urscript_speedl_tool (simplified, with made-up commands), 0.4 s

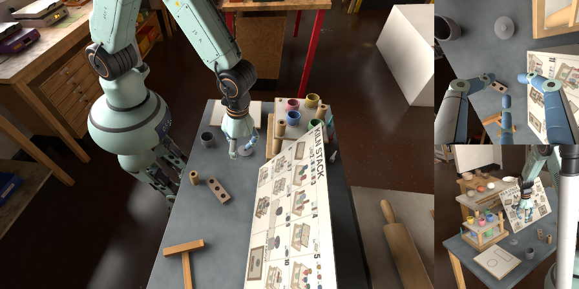R 20 554 454, 0 100 0, 64 0 -77, 46, tips 0 -30 147, 27 15 147, -27 16 147. Base. Camera 705, -7 76 65, 100 9 0

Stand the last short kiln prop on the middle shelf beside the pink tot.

speedl(in_tool([0.000, 0.000, 0.000, 0.00, 0.00, 0.00]), a=5)
rq_move(174)
set_thumb([0.000, 0.000, 0.000])
set_index([0.000, 0.000, 0.000])
set_middle([0.000, 0.000, 0.000])
set_base([-0.105, 0.152, -0.005])
